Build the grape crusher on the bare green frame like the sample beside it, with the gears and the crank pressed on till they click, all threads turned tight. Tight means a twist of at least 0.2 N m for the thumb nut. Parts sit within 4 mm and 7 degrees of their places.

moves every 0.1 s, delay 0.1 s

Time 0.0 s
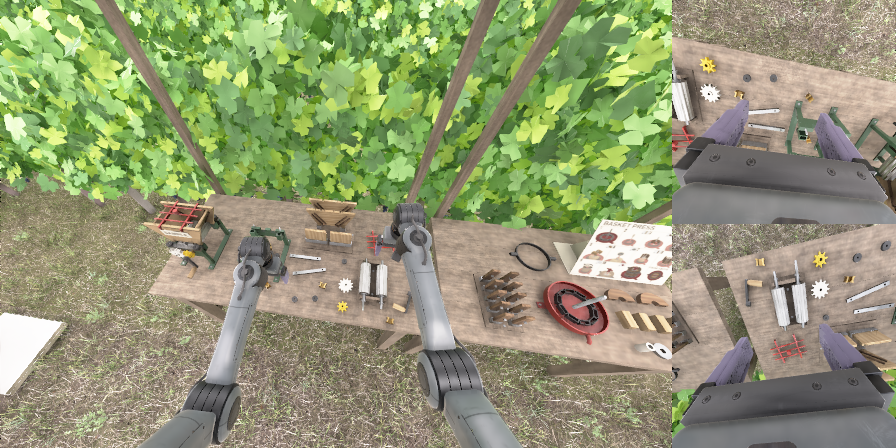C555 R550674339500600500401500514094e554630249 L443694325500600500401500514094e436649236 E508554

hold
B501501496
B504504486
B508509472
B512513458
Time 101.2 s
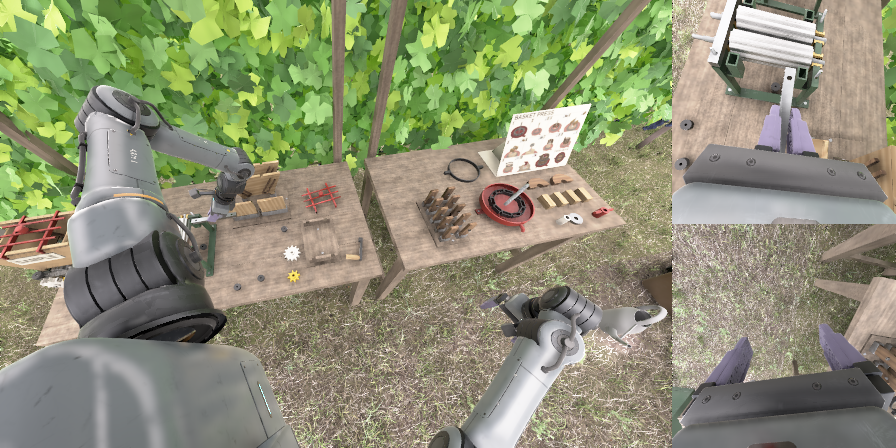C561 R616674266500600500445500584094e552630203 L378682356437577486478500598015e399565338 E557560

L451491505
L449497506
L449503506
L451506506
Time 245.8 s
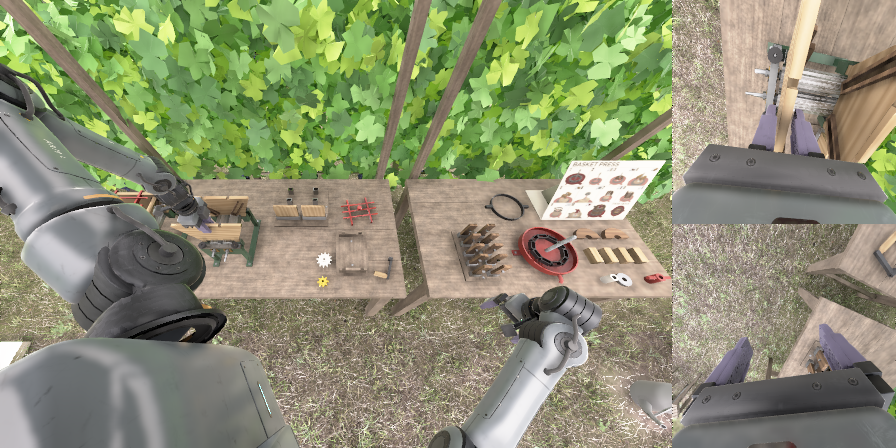C559 R613672271500600500446500584094e548628208 L378682352500600501499499600023e377542323 E557560

L500487500
L504475503
L517476515500500498500
L532484527500500496503
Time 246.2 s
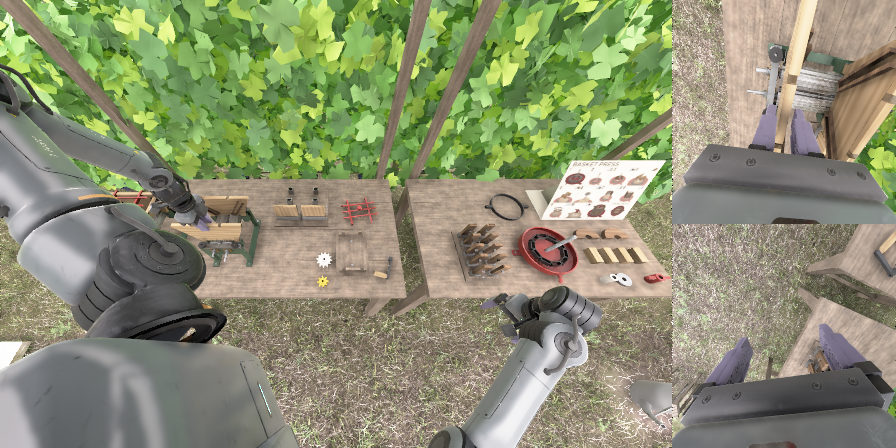C559 R613672271500600500446500584094e548628208 L379677352500600501499499600023e377537321 E557560

L540489532500500496500
L541492534499500496504
L541496534499500496500
L542498534500500496500
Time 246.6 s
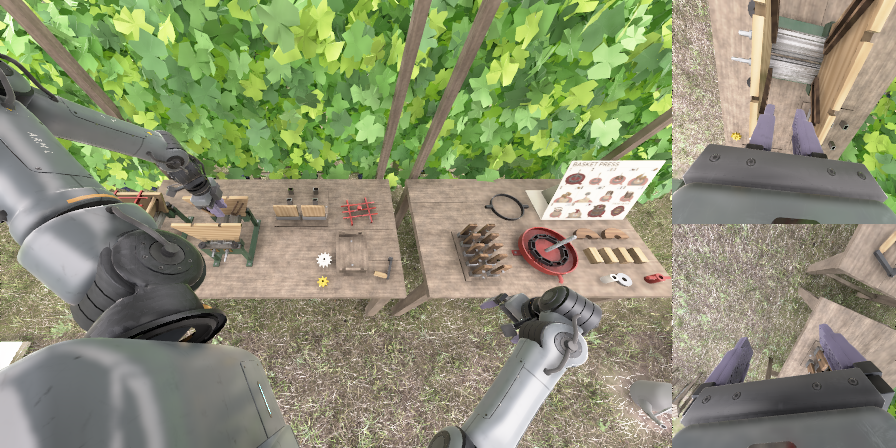C559 R613672271500600500446500584094e548628208 L394671365506600500499500600027e379538324 E557560

L542502534500500496500
L541506534500500496500
L539515531500500496500
L535525528500500495504
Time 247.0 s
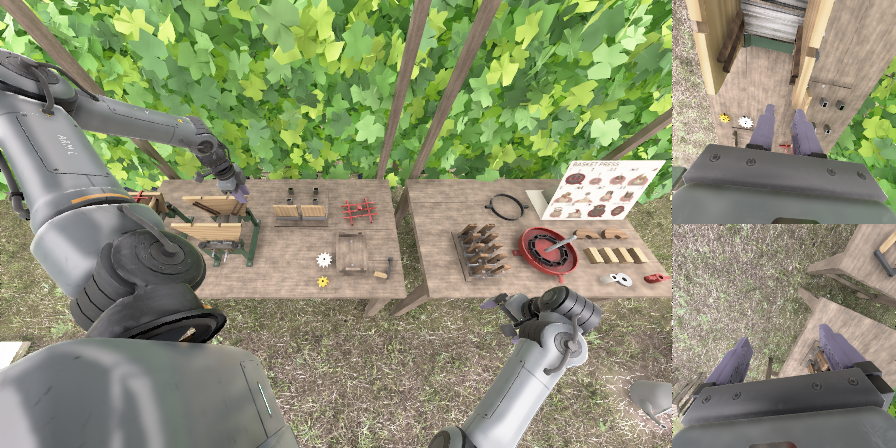C559 R613672271500600500446500584094e548628208 L412672380512599500499500600027e384548332 E557560

L530535524501500495500
L525541521501500496505
L522545518500500496500
L521545517500500496500
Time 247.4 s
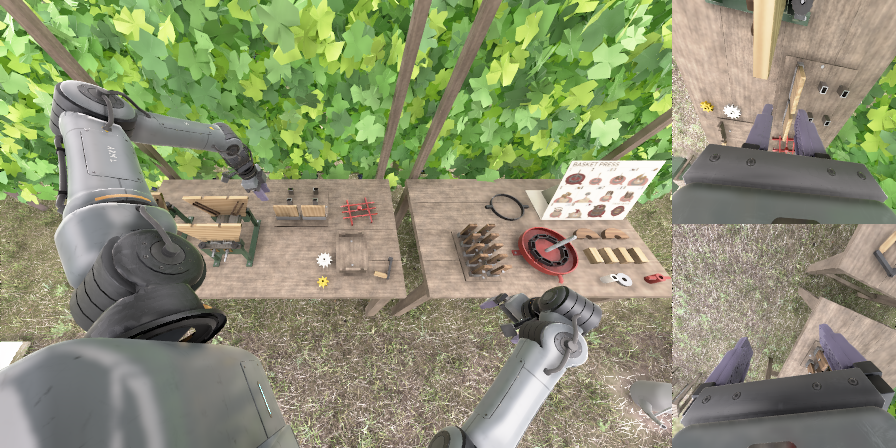C559 R613672271500600500446500584094e548628208 L426686391519598500499500600032e392564341 E557560

L520545516501500496500
L519543515501500497500
L513534511501500498500
L507524506
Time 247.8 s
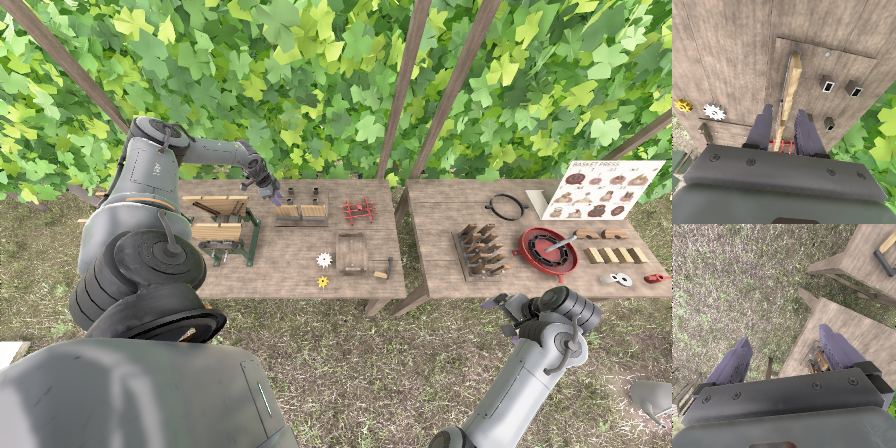C559 R613672271500600500446500584094e548628208 L434703398524597499499501600032e404584346 E557560

L501513503
hold
hold
hold
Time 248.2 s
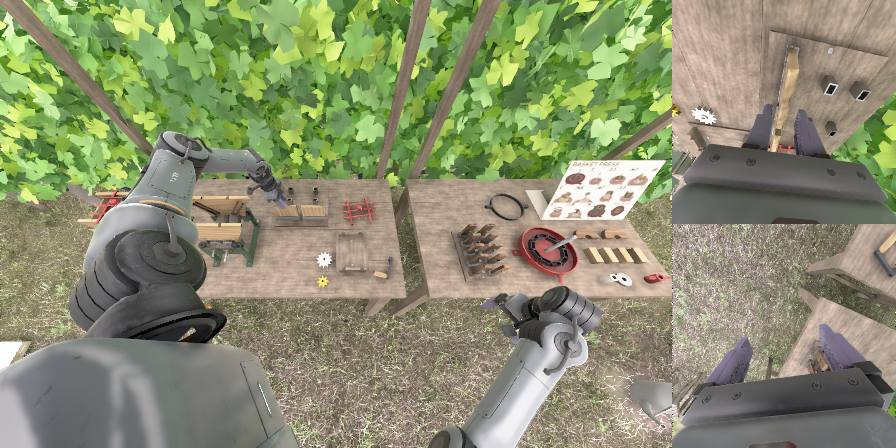C559 R613672271500600500446500584094e548628208 L437712400526597500499500600032e408591346 E557560

hold
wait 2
L500509500
L500518500500500500489
L500521498
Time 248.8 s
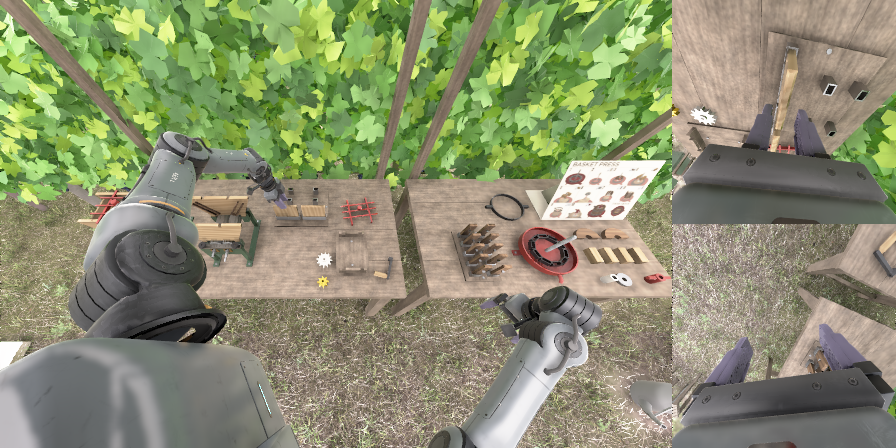C559 R613672271500600500446500584094e548628208 L437714400525597500499500600032e409592346 E557560

L499518500
L500510501
hold
hold
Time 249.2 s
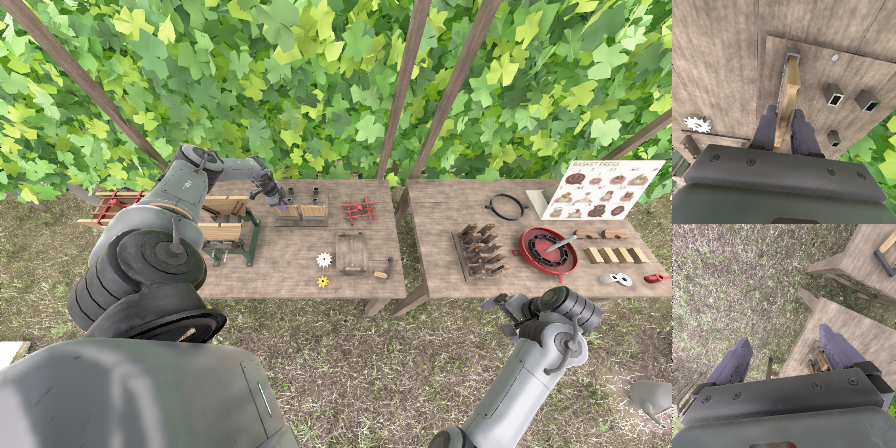C559 R613672270500600500446500584094e548628208 L437721400526597500499500600021e413599345 E557560

L499500500500500500478
hold
hold
hold
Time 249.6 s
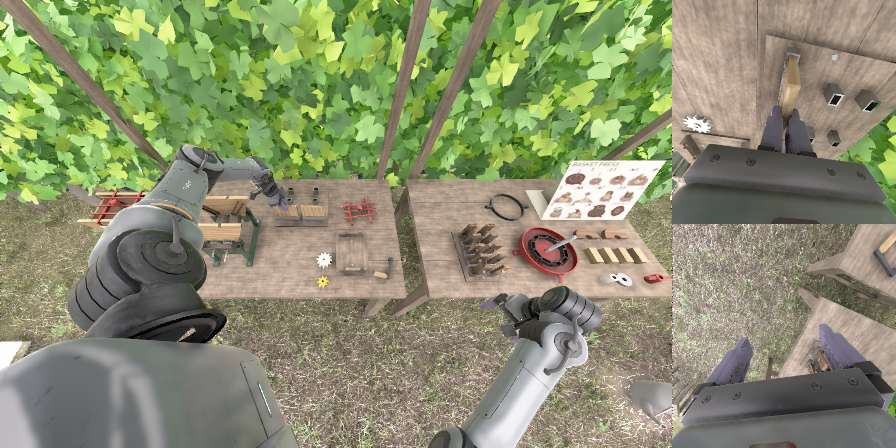C559 R613672271500600500446500584094e548628208 L437721400526597500499500600011e413599345 E557560

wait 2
L500491500
L500481500
L499475501
L499475500
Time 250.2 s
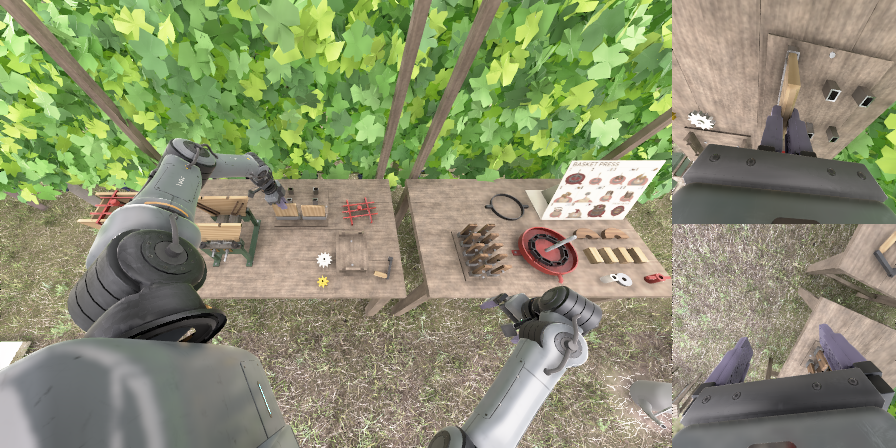C559 R613672270500600500446500584094e548628208 L437717400525597500499500600011e410595345 E557560

L496473498
L492468497
L486460496
L481454495
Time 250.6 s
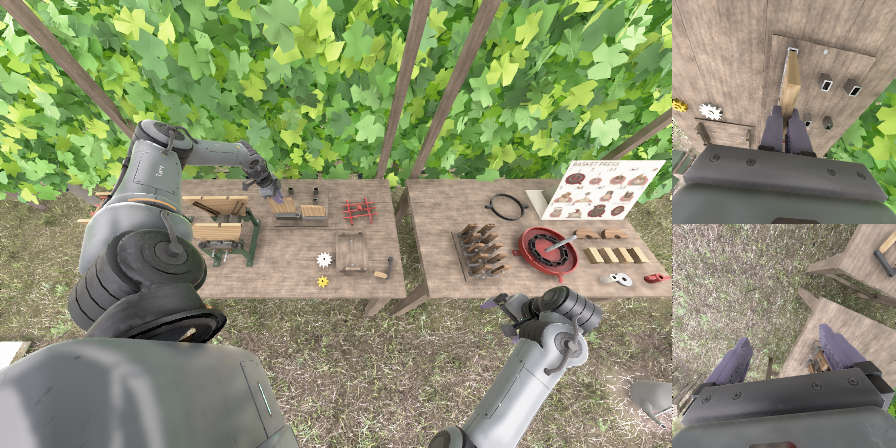C559 R613672271500600500446500584094e548628208 L434703399525597501499500600011e403583346 E557560

L479451494
L480451493
L480452493e479463485
L479452494e479467482
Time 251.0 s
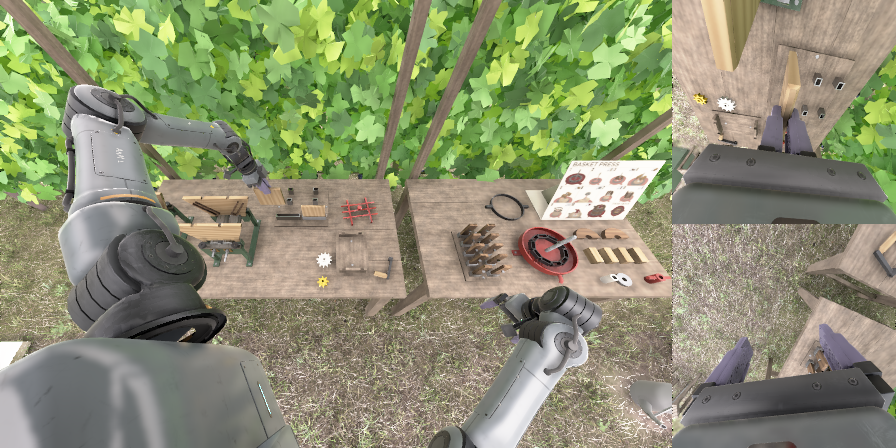C559 R613672271500600500446500584094e548628208 L425681396525597501499500600011e392564341 E557560

L479451493
L478452493
L475454492
L471459491499498499500
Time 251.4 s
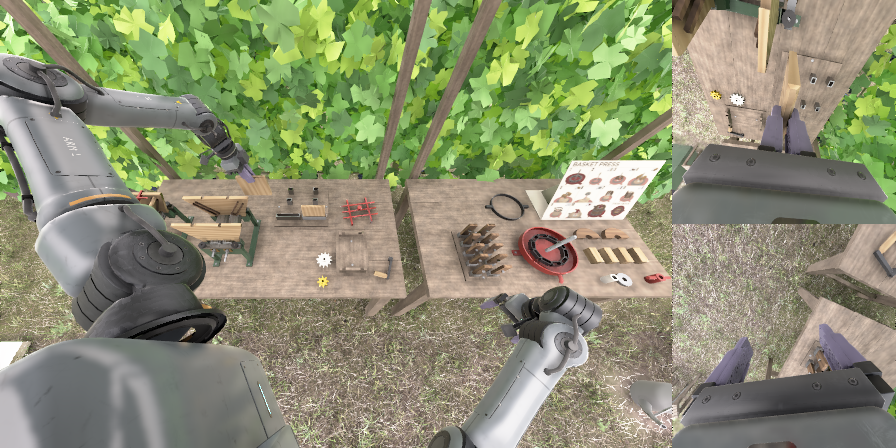C559 R613672271500600500446500584094e548628208 L416660393526597500499500600011e384549333 E557560

L466468489496490496500
L462477487494481494500
L459486486492475492500
L456493486491472491500
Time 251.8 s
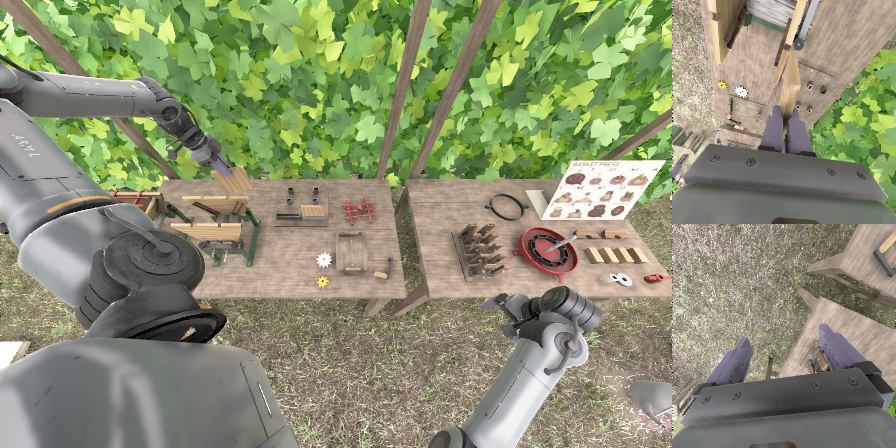C559 R613672271500600500446500584094e548628208 L400647388532595500480506598011e377539322 E557560

L453497485491471491500
L451498485491472491500
L451499485491472491500
L451499485491472491500
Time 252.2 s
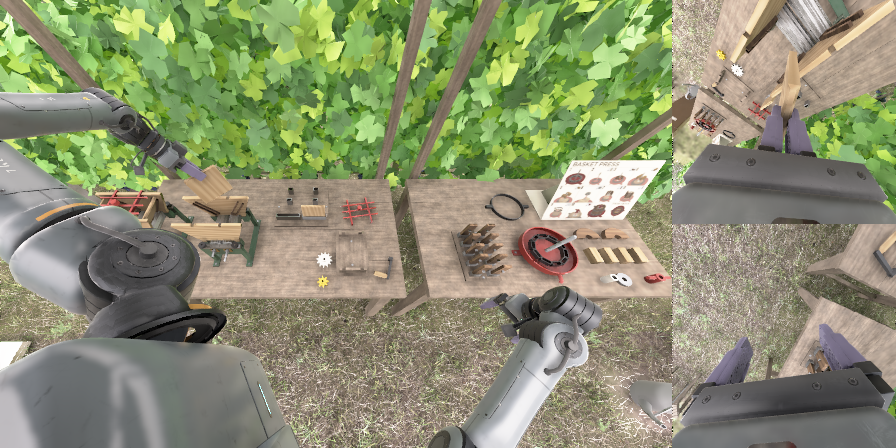C559 R613672271500600500446500584094e548628208 L379646381544590504443525578011e369542312 E557560

L451499485491471492500
L451499485491471492500
L451499486491472491500
L451499486491472491500
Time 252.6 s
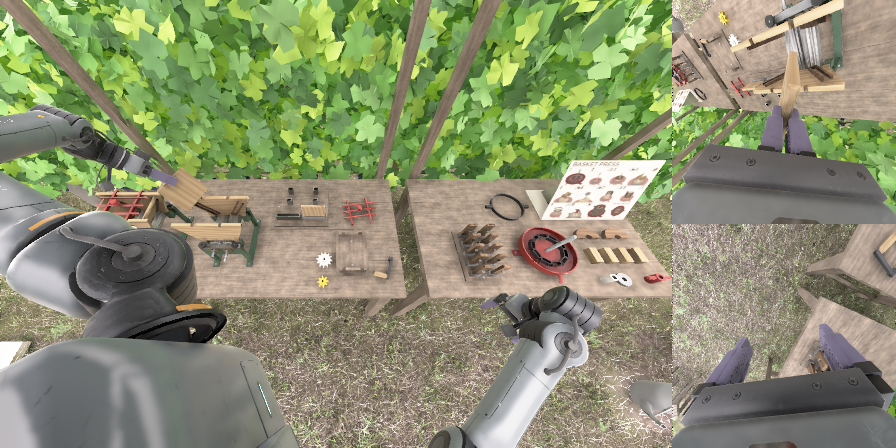C559 R613672271500600500446500584094e548628208 L358645374552584513420543543011e362549303 E557560

L451500486491471491500
L453503487492473492500
L466514491495483495500
L481523495498493498500
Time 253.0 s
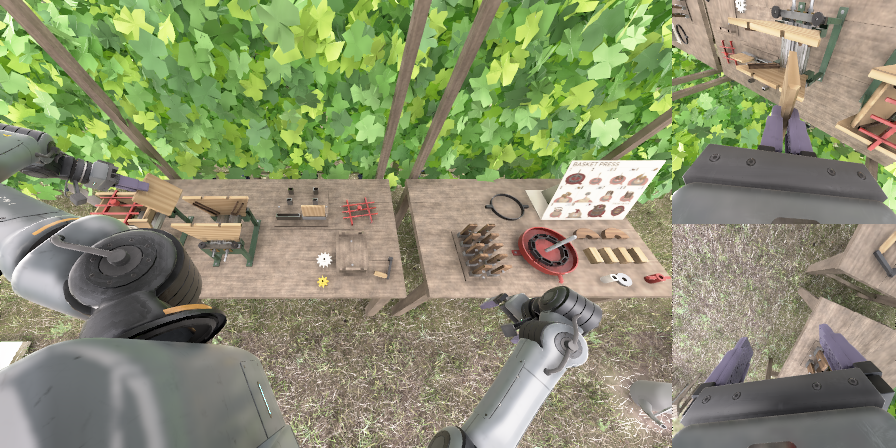C559 R613672270500600500446500584094e548628208 L337647368555579526418557503011e359559300 E557560

L495522498499498500500
L502516500
L503508500
L502502500
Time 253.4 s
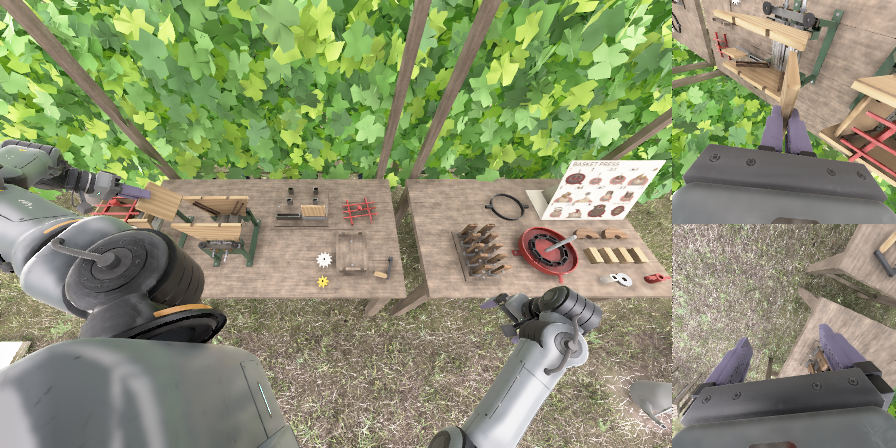C559 R613672271500600500446500584094e548628208 L335655367555579526418557499011e360567303 E557560

hold
hold
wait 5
L502503500
L505506500500500499500
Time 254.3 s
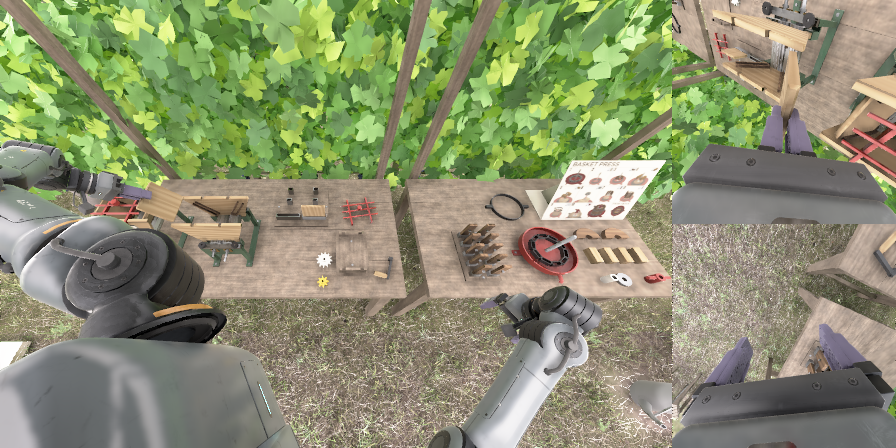C559 R613672271500600500446500584094e548628208 L335655367555579526418557499011e360567302 E557560

L507509500
L508510500
L508511500
L508511500
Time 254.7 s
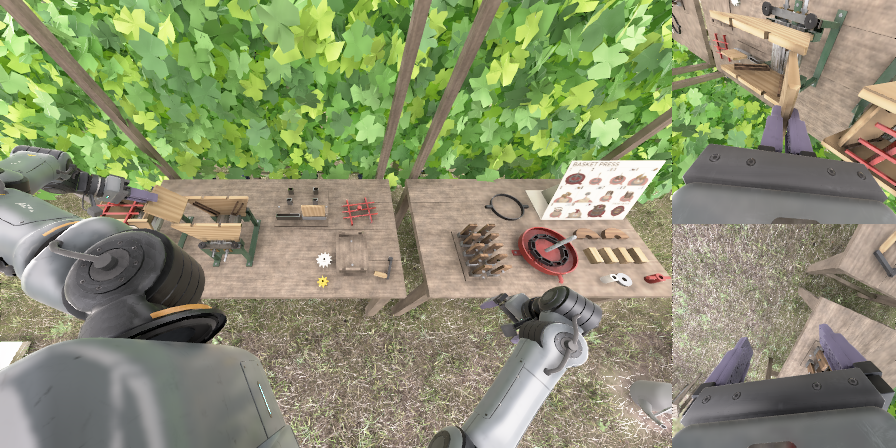C559 R613672271500600500446500584094e548628208 L339659367556579526418558499011e359569302 E557560

L508511500
L509512500
L512517501
L514520500
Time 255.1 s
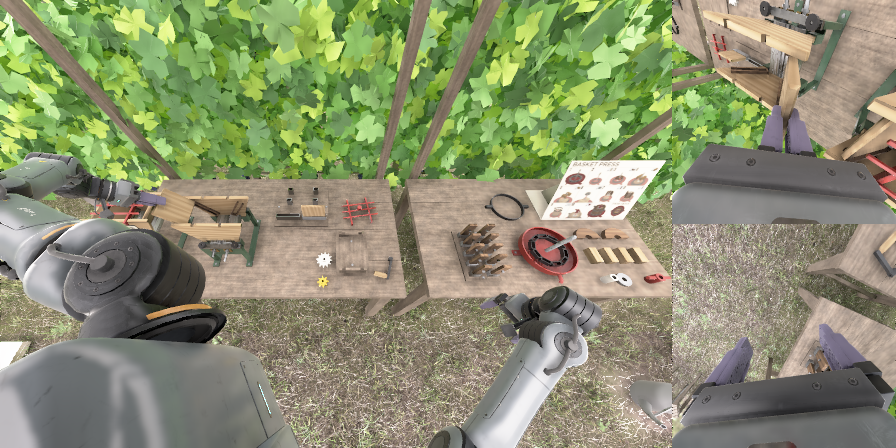C559 R613672271500600500446500584094e548628208 L343665368556579526418558499011e359571300 E557560

L516522500
L515522500
L516522500
L515522500
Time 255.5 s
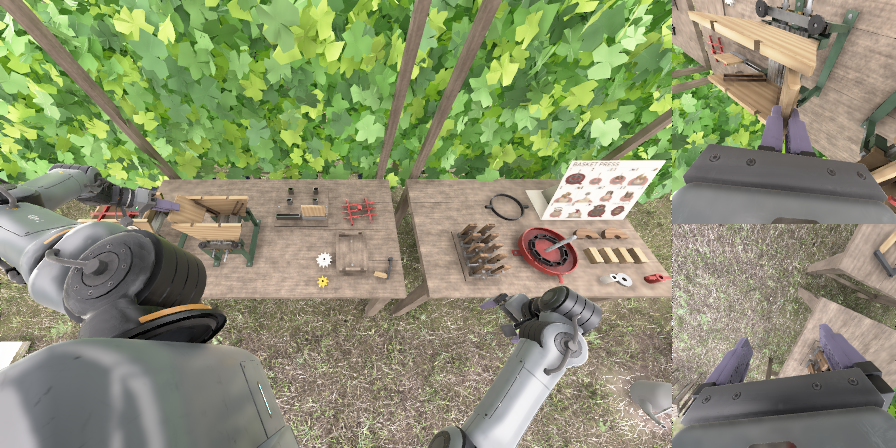C559 R613672271500600500446500584094e548628208 L349675368556579526418558500011e359576299 E557560

L513518500
L510513500
L506509500
L504506500
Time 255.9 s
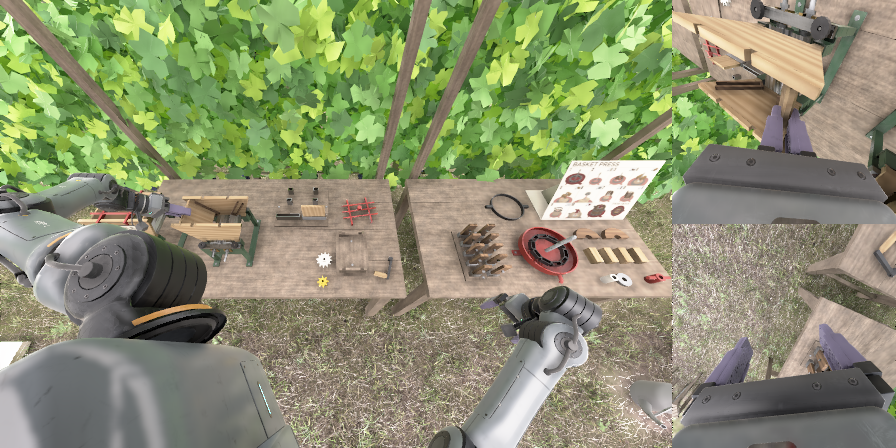C559 R613672271500600500446500584094e548628208 L355682368556579526418558499011e359581298 E557560

L502503500
hold
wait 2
L500501500500500500513
hold
